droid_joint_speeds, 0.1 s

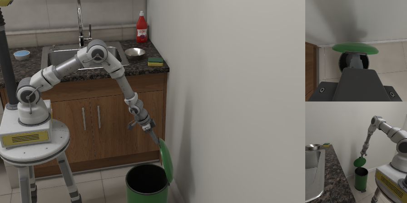R joints 3 56 -2 100 25 -3 -19, 609 -54 606, 44 -7 -90, -17 -99 0, 0. Torso joints 134. Camera 231 -1436 1685, 21 84 -50, 97 -24 1

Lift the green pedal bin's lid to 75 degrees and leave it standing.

[-0.10, 0.06, -0.13, -0.23, 0.03, 0.20, 0.05, 1.00, 0.000]
